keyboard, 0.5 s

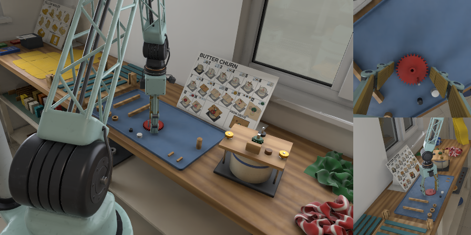R -58 688 1058, 0 100 0, 12 0 -99, 107. Base. Camera 716, 3 53 85, 100 -7 0

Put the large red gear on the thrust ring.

> x23
